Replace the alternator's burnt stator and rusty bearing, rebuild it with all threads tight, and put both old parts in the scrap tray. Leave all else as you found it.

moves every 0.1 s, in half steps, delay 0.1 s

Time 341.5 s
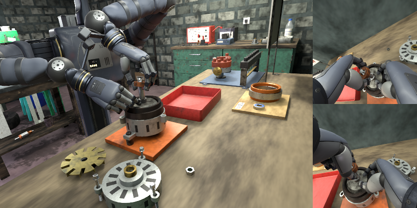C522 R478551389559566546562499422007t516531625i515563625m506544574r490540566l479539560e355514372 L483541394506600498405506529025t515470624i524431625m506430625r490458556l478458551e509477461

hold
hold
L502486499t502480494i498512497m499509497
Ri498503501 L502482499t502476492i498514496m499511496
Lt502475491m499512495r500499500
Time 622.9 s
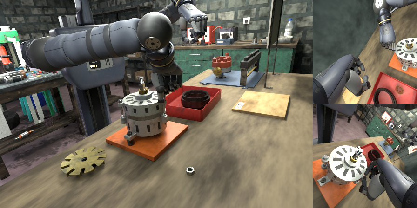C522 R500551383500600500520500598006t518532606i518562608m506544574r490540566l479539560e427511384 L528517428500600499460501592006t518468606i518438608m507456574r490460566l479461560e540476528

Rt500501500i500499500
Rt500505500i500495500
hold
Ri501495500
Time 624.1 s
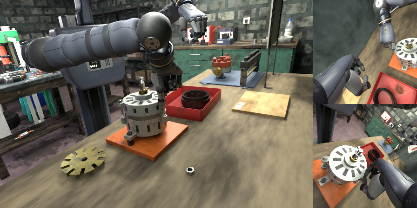C522 R500551383500600500521500598000t518536606i518558608m506544570r490540562l479540556e426511384 L528517428500600499460501592006t518468606i518438608m507456574r490460566l479461560e540476528

Rm500500497l500500498
Rm500500497r500501497l500501498
R499502498500518500500m500500497l500501498e477498485
R501502497500546500500
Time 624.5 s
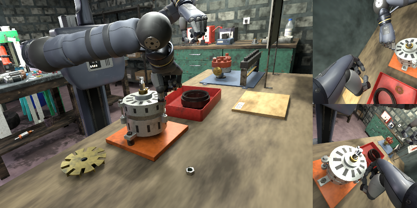C522 R500551383500600500521500598000t518537606i519558608m506544566r490540558l479540553e426511384 L528517428500600499460501592006t518468606i518438608m507456574r490460566l479461560e540476528

R501502496500564500500m500501498r499501499l500501498
R501502496500568500500e430498464
R501500496500550500500
R501500496502524499500r500502499
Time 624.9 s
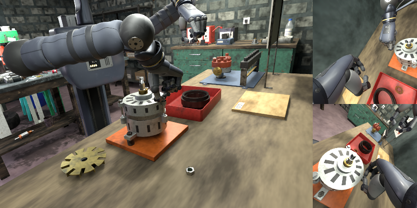C522 R500551383500600500558500581000t516537606i519557608m506545563r490541557l478541551e413511376 L528517428500600499460501592006t518468606i518438608m507456574r490460566l479461560e540476528

hold
hold
R501502496498530501500
R500502494498556501500
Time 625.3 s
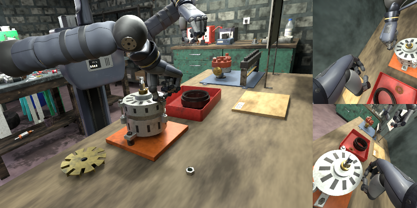C522 R500551383500600501566499575000t516537606i519557608m506545563r490543556l478542551e410511375 L528517428500600499460501592006t518468606i518438608m507456574r490460566l479461560e540476528

R500502494499554498500e457482486
R500502494500544500500
R498502494500538500500
R498502494500532500500
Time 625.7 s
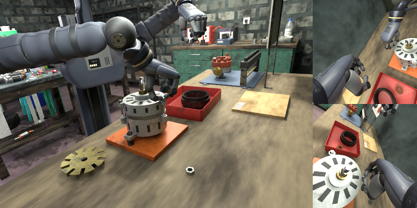C522 R500551382500600500589500546000t515537606i519557608m506545563r490543556l478542551e402507372 L528517428501600499460501592006t518468606i518438608m507456574r490460566l479461560e540476528

R499502496500520500500
hold
hold
Rt505520486i504480486
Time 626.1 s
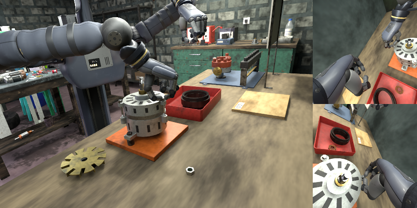C522 R500551382500600500595499532000t516537606i519557608m506545563r490543556l478542551e399505372 L528517428500600499460501592006t518468606i518438608m507456574r490460566l479461560e540476528

Rt502507496i502492496
Rt500499500i500501500
Rt499498500i499502500
Rt499496500i499504500
Rt500495500i499504500
hold
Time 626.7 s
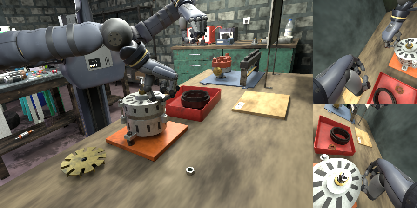C522 R500551381500600500595500532002t516535606i518559608m506545563r490543556l478542551e399505372 L528518428500600499460501592006t518468606i518438608m507456574r490460566l479461560e540476528

Rt501498500m500499505r500498504l500499504
Rm500498507r500499504l500499503
Rm500499507r500498507l501498505
Rt501500501m500500506l500500503
